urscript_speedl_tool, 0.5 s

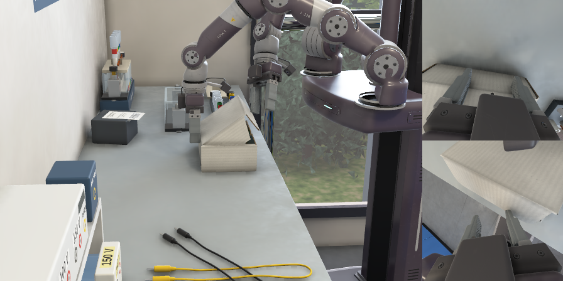R 144 441 1620, -8 86 -50, -63 35 70, 50. L -47 510 1595, -1 100 0, -5 0 100, 79. Base. Camera 575, 0 32 95, 100 0 0

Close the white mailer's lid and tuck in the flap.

speedl(in_tool([0.006, 0.033, 0.042, 0.00, 0.00, 0.00]), a=5) # right
rq_move(119) # right
speedl(in_tool([0.000, 0.000, 0.000, 0.00, 0.00, 0.00]), a=5) # left
rq_move(41) # left
set_base([0.000, 0.000, 0.000])
